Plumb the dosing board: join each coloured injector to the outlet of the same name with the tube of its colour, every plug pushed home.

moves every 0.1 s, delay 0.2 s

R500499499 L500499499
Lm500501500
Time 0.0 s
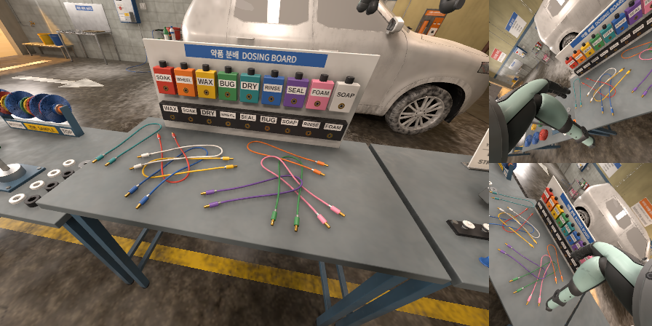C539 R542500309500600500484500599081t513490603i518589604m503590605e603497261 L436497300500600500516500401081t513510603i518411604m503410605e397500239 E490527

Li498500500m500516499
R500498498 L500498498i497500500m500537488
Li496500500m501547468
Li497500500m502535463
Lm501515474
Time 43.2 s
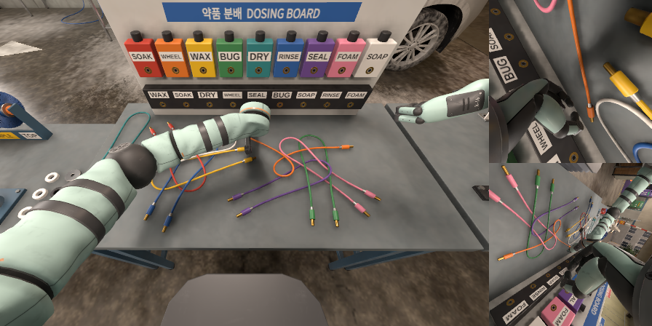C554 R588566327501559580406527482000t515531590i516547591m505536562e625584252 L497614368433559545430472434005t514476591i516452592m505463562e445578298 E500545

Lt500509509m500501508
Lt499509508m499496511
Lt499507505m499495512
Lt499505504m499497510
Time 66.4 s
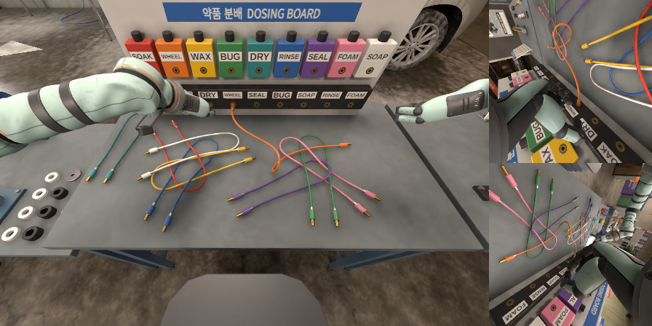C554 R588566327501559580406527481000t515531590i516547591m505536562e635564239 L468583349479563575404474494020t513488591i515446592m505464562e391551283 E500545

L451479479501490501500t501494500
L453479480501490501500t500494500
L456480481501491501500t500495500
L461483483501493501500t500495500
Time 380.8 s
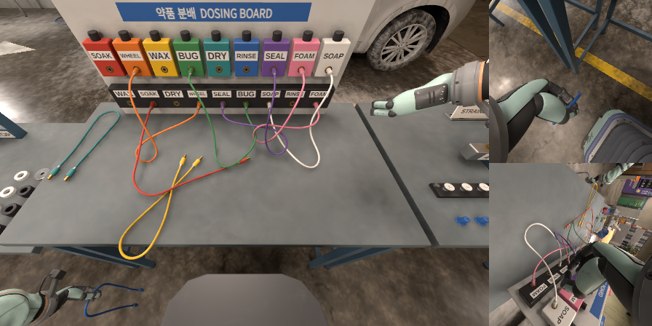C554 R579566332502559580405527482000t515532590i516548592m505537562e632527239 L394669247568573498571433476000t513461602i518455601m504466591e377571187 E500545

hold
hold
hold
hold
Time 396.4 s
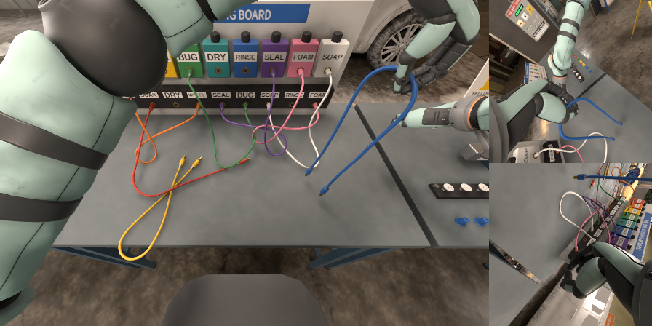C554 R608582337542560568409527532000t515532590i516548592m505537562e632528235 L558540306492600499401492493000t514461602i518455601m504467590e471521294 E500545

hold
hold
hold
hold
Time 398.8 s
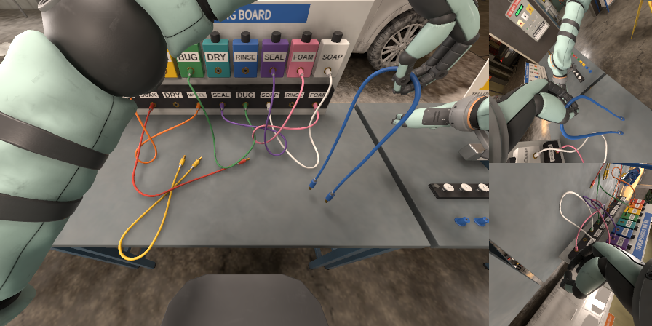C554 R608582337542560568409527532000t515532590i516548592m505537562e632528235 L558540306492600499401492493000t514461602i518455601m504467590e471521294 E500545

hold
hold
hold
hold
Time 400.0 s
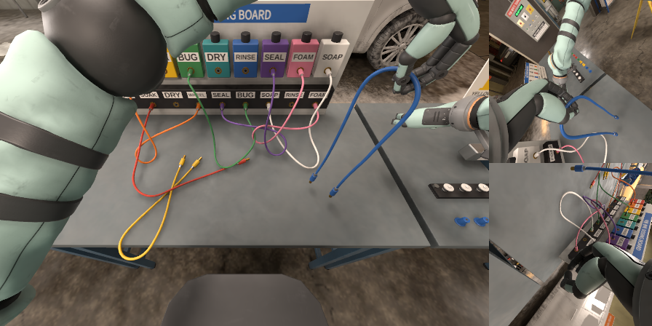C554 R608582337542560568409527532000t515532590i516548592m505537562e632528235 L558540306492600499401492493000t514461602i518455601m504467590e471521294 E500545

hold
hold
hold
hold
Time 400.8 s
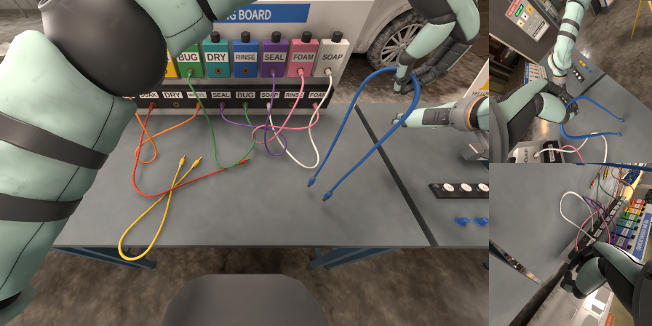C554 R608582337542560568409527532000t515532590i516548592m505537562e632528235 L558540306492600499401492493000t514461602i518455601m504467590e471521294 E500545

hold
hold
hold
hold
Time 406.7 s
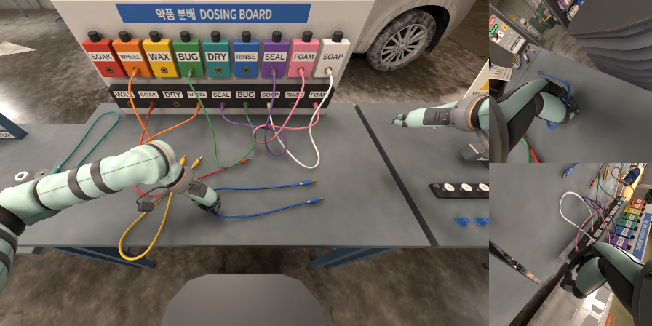C554 R609582337542560568409527532000t515532590i516548592m505537562e633528235 L478622294496600501402496518000t514461602i518455601m504467590e390582273 E500545

Lt499509503i499501501m500496504
Lt501513503i500492503m500494505
L500499499t501513503i499492503m500494505
Lt500511502i500492503m500493505
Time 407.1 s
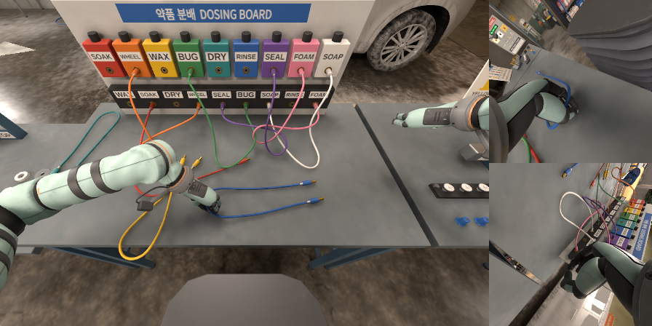C554 R609582337542560568409527532000t515532590i516548592m505537562e633528235 L478622294496600501402496518000t514463602i518455601m504467591e390582273 E500545

Lt499511501i500492502m500493505
Lt499510500i500491502m500493504
Lt499509500i500491502m500493504
Lt499509499i500492501m500492504
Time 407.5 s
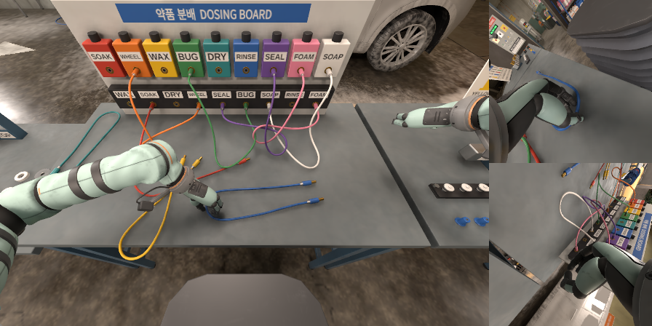C554 R609582337542560568409527532000t515532590i516548592m505537562e633528234 L478622294496600501402496518014t514478606i517445605m504458598e390582273 E500545

Li500494500m500492504
Li500495499m500492503
Lt500501499i500495499m500492503
Li500494500m499492502
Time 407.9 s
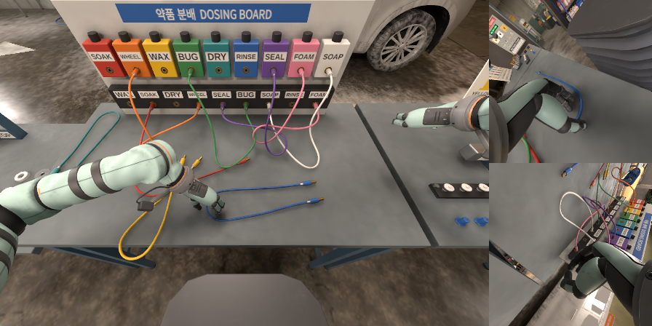C554 R609582337542560568409527532000t515532590i516548592m505537562e633528235 L478622294496600501402496518034t513488605i517435607m504449603e390582273 E500545

L499498499i500493500m499493501
L499493499i500494499m500494501
L499487499m500494500
L500480499m500494500e500492505
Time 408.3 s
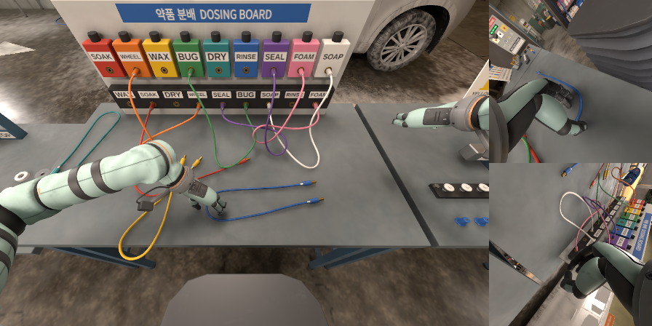C554 R609582337542560568409527532000t515532590i516548592m505537562e633528235 L478622294496600501402496518043t513489604i517427606m504439606e390582273 E500545

L500477499m500494500
L499484499m500494500
Lm500494500
Lm500494499
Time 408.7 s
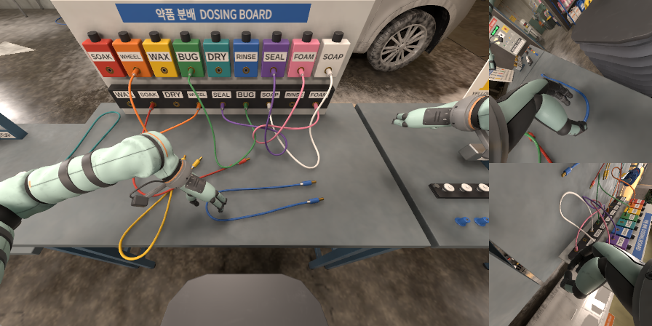C554 R609582337542560568409527532000t515532590i516548592m505537562e633528235 L478614294496600501402496518049t513489604i517424605m504432606e390578275 E500545

hold
L500497499t500507500i496498497m500517493
L498487500502500500500t500508495i495501493m501538465
L495475502505500501500t500507494m502534459
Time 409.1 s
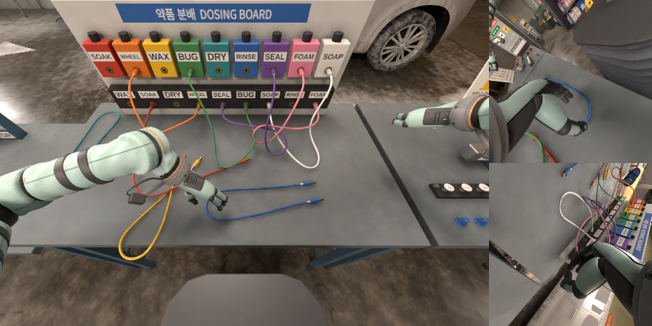C554 R609582337542560568409527532000t515532590i516548592m505537562e633528234 L478613294496600501402496518053t513489604i517424605m504425605e390577275 E500545

L486465507510502501500t500503494i499503493
L476460513515503502500t500499494i500504494m501503487
L469461518517503502500t500495493i500504494
L465464520517503502500t500495494i500504496
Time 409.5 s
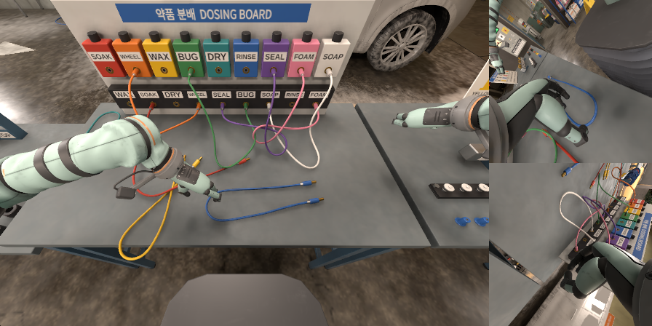C554 R609582337542560568409527532000t515532590i516548592m505537562e633528234 L475603296496599509402494519040t513496599i513426598m505463566e387570275 E500545

L463465519517503502500t500495496i500504498
L463466517517503501500t500495498i500504500e482480471
L462468514518503501500i500505500e482485466
L460472511518503501500t501496499i501505500e483483460
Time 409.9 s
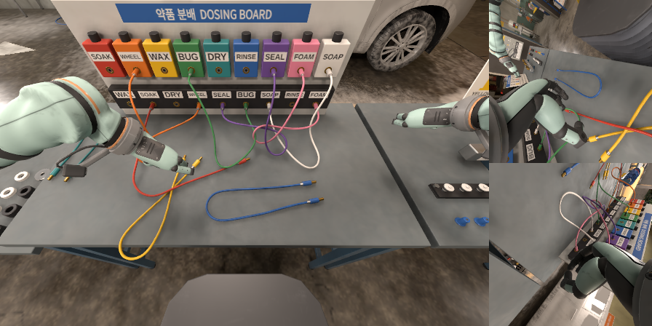C554 R609582337542560569409527532000t515532590i516548592m505537562e633528235 L461587306494594535403486521031t513491592i513432591m505463562e378557266 E500545

L459478511517503501500t501495500i501505500e485486458
L458482513517503501500i501505500e489494461
L457485517518503501500t500497500i500505500e492510468
L456487519518503501500i500505500
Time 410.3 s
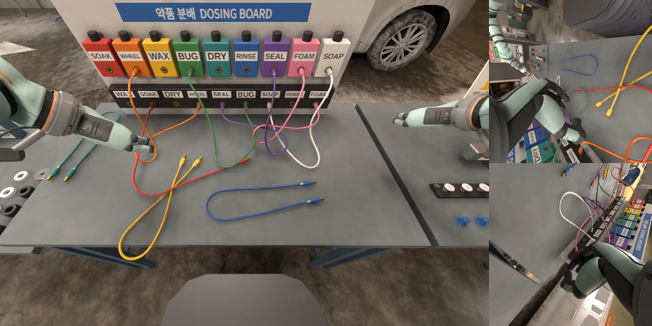C554 R609582337542560569409527532000t515532590i516548592m505537562e633528234 L443574313496581559404480521023t514486590i514438592m505463562e370549248 E500545

L459490518515502500500t500498500i500505500
L465492515511501500500t501497500i501505500
L475494511506500500500t501496500i501505500
L485495507t501496500i501505500
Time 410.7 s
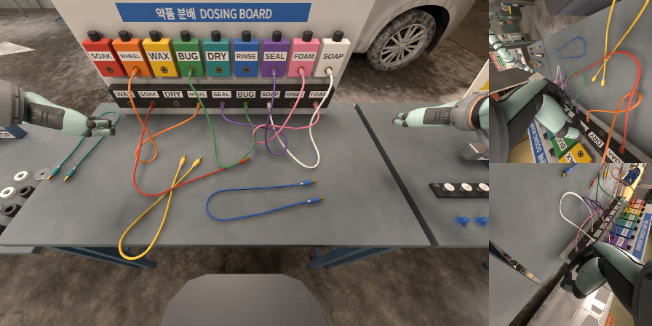C554 R609582337542560569409527532000t515532590i516548592m505537562e633528235 L425568321499564577405474520016t514482591i514444592m505463562e368558238 E500545

L493497503t500496500i500505500
Lt500496500i500504500
Lt500496500
L500499498t500496500
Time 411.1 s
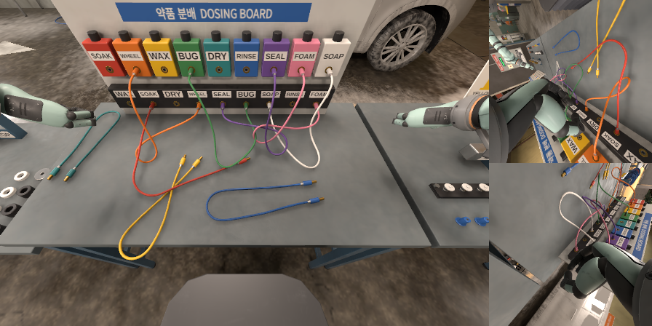C554 R609582337542560568409527532000t515532590i516548592m505537562e633528235 L418566325500559580405474519010t515478591i515449592m505463562e368561237 E500545

Lt500496500
Lt500496500
R499498499 Lt500496500
R491494497500497500500 Lt500499499i500502499
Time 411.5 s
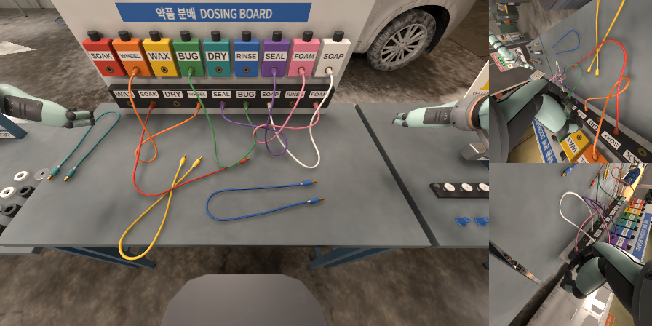C554 R609582337542560568409527532000t515532590i516548592m505537562e633528235 L417566325499560580405473519003t515473591i515452592m505464562e368561237 E500545

R482489495501493500500 Lt501497497i501505497m500500498
R474484494501487501500 Lt500499499i500501499m499500500
R470482493500482501500 Lt500496499i500503499m500500499
R469482493500479500500 Lt500500501i500497501m500500501
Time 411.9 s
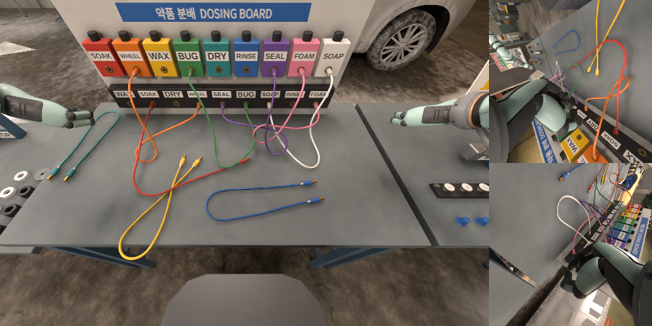C554 R604580336538559571408527527000t515532590i516548592m505537562e633528234 L417566325499560580405473519000t515470590i516454591m505464562e368561237 E500545

R470482494500478500500 Lt500500501i500498501
R471483494500480500500
R473485494500483501500
R477486495500489501500
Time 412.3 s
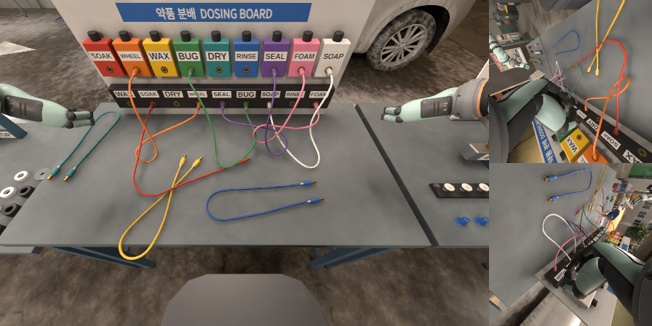C554 R592573334519559578404527503000t515532590i516548592m505537562e633527235 L417566325499560580405473519000t515468590i516454591m505464562e368561237 E500545

R481488496500495500500
R489493497
R497497498
hold
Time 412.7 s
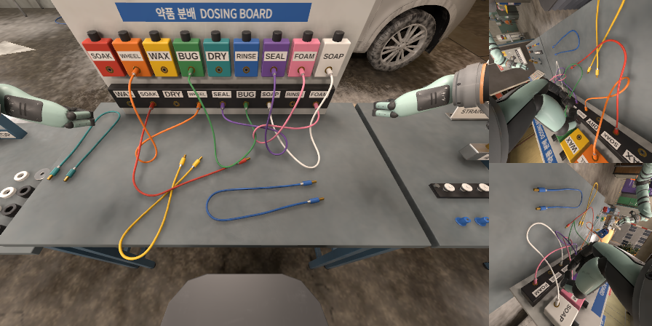C554 R580567332501560580405527482000t515532590i516548592m505537562e632527238 L417566325499560580405473519000t515468590i516453591m505464562e368561237 E500545

hold
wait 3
R501499499
hold
hold
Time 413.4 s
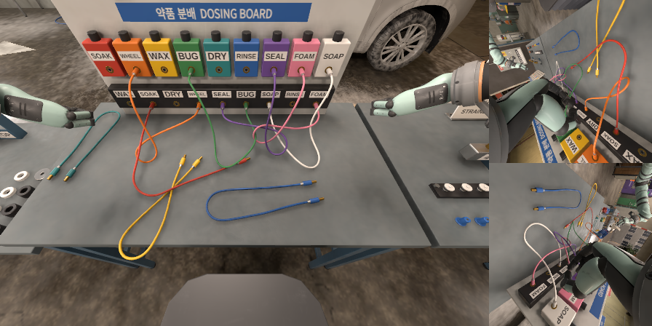C554 R579566332501560580405527482000t515532590i516548592m505537562e632527238 L417566325499560580405473519000t515468590i516453591m505464562e368561237 E500545

hold
B504500500
B516500500
B528501500
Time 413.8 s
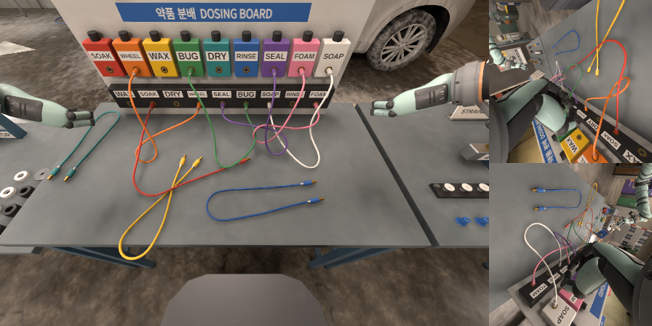C554 R579566332501560580405527482000t515532590i516548592m505537562e632527238 L417566325499560580405473519000t515468590i516453591m505464562e368561237 E500545

B533501500
B527500500
B514500500
hold
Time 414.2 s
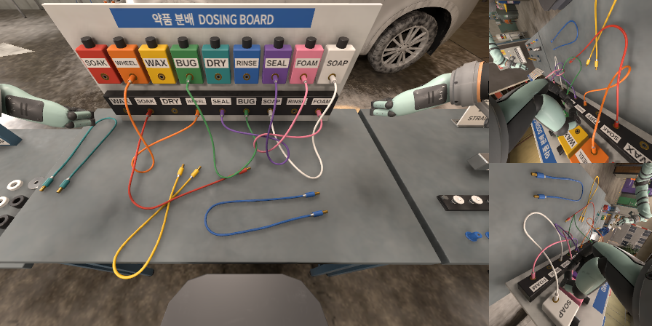C554 R579567333501560580405527482000t515532590i516548592m505537562e632527237 L417567325499560580405473519000t515468590i516453591m505464562e368561235 E500545

hold
hold
hold
hold
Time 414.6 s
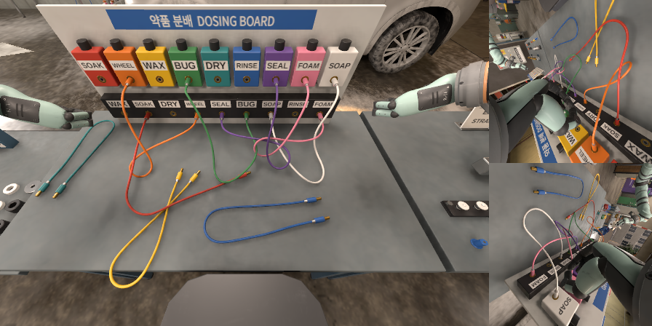C553 R579565332501559581405527482000t515532590i516548592m505537562e632527238 L417566325499559581405473518000t515468590i516453591m505464562e368562237 E500545

hold
hold
hold
hold
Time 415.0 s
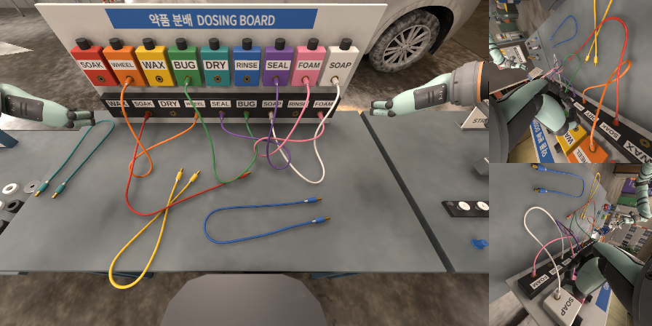C554 R579567332501560580405526482000t515532590i516548592m505537562e632527238 L417567325499560580405473519000t515468590i516453591m505464562e368561236 E500545

Lt501506505m499503500
Lm499500504
Lt501506505m500499505
Lt501506505m500498505
